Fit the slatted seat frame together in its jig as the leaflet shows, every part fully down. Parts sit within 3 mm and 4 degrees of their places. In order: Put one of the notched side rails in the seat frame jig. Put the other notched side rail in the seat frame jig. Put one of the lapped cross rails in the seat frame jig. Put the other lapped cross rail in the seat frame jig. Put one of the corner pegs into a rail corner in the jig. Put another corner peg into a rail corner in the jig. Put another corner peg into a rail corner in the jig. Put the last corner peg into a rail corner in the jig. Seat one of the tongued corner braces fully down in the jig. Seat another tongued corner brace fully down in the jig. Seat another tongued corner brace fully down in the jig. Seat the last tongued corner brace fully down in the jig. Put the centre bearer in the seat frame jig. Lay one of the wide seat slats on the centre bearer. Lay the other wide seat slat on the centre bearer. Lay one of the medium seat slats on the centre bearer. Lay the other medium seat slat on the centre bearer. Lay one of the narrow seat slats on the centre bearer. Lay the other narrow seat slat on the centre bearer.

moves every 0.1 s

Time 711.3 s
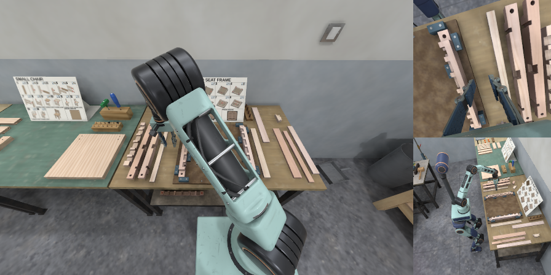C549 R446649366500600500400500499039e484531303 E500549

R450501483e476515490
R450502483
R452505484
R459509487
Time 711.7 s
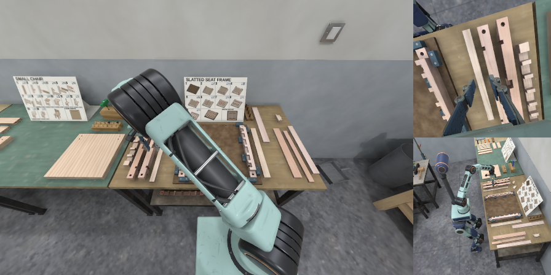C549 R424649359501600500400501499039e474538300 E500549

R473513491
R488512496
R497507499
hold
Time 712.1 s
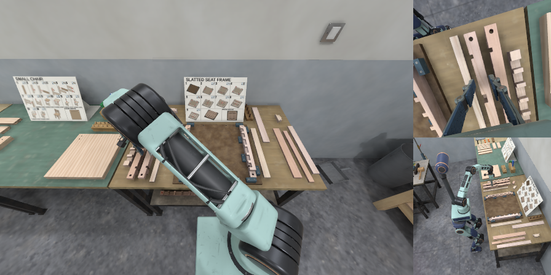C549 R417654356501600500400501499039e469543299 E500549

R500501500
hold
hold
R501506500
R501513501
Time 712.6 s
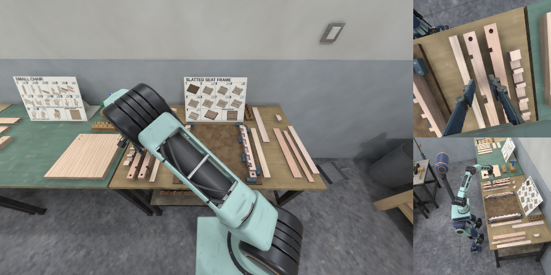C549 R417655356500600500400500499039e469543300 E500549

R501518501499500500500
R500519500
R500515500
R500510500
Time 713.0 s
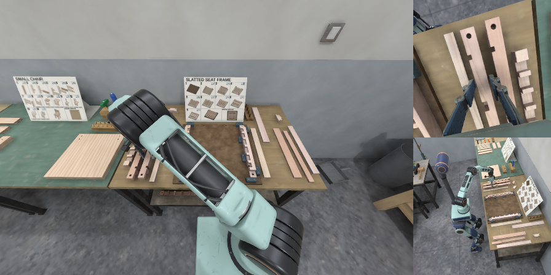C549 R417663356500600499400500499039e468547302 E500549

hold
hold
R500500500500500501483
hold
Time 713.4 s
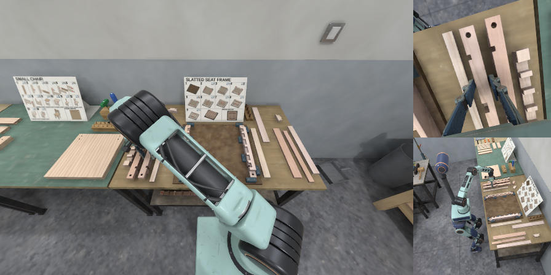C549 R417663356500600499400500499039e468547302 E500549

R500500500
hold
hold
hold
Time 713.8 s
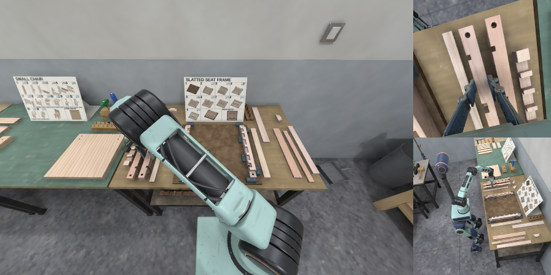C549 R417664356499600499400499499031e468547302 E500549

hold
hold
R500490500
R501479500
R505464505501503500500
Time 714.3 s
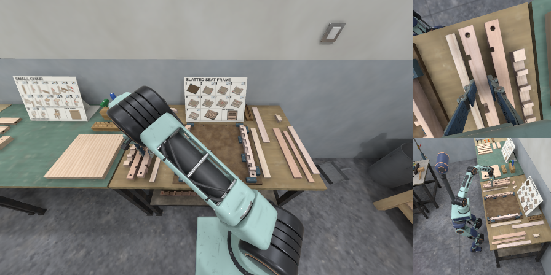C549 R418658356499600499400499500031e469545301 E500549

R511457509501507499500
R520463516501512500500
R528477521500516500500
R533490525500517500500
